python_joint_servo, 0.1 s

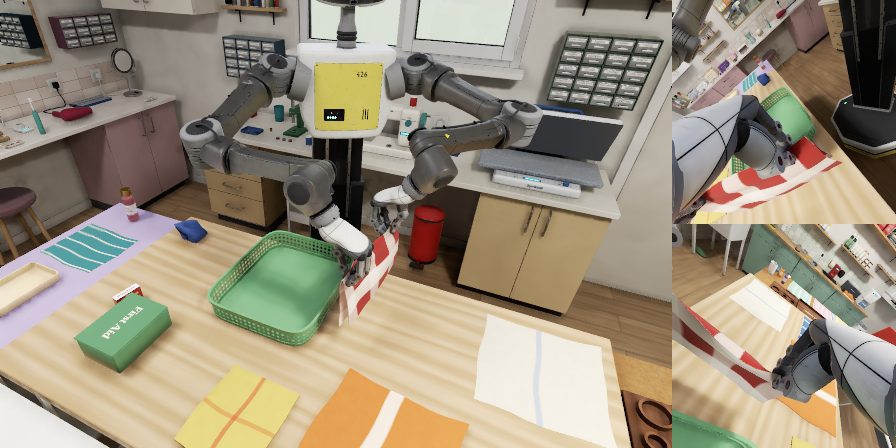R joints 66 42 -63 92 73 -53 5, 726 -70 1081, 1 0 -100, 56 83 0, 0, tips 16 33 133, 23 48 133, 8 49 134, -11 52 132. L joints 71 46 -67 105 112 -69 -58, 545 51 1081, 1 1 -100, 56 83 1, 0, tips 16 -34 133, 24 -48 133, 8 -50 135, -11 -51 132. Torso joints 875. Base. Camera 1380 -205 1658, -83 12 -55, 13 99 2
right.servo_j([1.146, 0.741, -1.105, 1.607, 1.277, -0.930, 0.088])
right.gripper.move(0.000)
right.move_thumb(0.016, 0.033, 0.133)
right.move_index(0.023, 0.048, 0.133)
right.move_middle(0.008, 0.049, 0.134)
right.move_ring(-0.011, 0.052, 0.132)
left.servo_j([1.232, 0.796, -1.170, 1.829, 1.953, -1.207, -1.011])
left.gripper.move(0.000)
left.move_thumb(0.016, -0.034, 0.133)
left.move_index(0.024, -0.048, 0.133)
left.move_middle(0.008, -0.050, 0.135)
left.move_ring(-0.011, -0.051, 0.132)
torso.move(0.875)
base.move(0.000, 0.000, 0.000)

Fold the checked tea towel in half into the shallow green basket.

right.servo_j([1.103, 0.847, -1.081, 1.692, 1.339, -0.932, 0.022])
right.move_thumb(0.020, 0.066, 0.119)
right.move_index(0.019, 0.032, 0.125)
right.move_middle(0.005, 0.041, 0.129)
left.servo_j([1.260, 0.729, -1.207, 1.877, 1.901, -1.131, -0.875])
left.move_thumb(0.020, -0.067, 0.119)
left.move_index(0.019, -0.032, 0.125)
left.move_middle(0.005, -0.041, 0.130)
left.move_ring(-0.011, -0.052, 0.132)
torso.move(0.876)
